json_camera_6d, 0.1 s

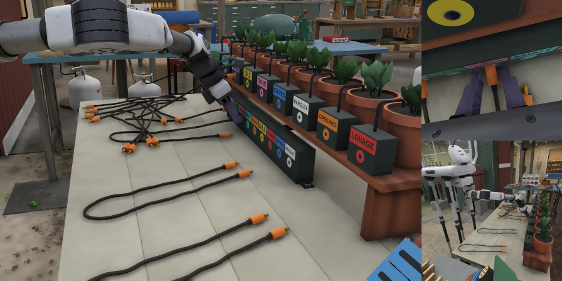R 67 -67 1138, 49 75 44, 26 35 -90, 27. Base. Camera 388, 0 -93 -36
{"arm": {"position": [0.067, -0.067, 1.138], "rotation": [0.833, -0.554, 0.022, 0.259, 0.353, -0.899], "gripper": 0.027}, "base": [0.000, 0.000, 0.000]}

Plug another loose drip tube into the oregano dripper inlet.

{"arm": {"position": [0.060, -0.079, 1.130], "rotation": [0.835, -0.550, 0.026, 0.259, 0.350, -0.900], "gripper": 0.027}, "base": [0.000, 0.000, 0.000]}
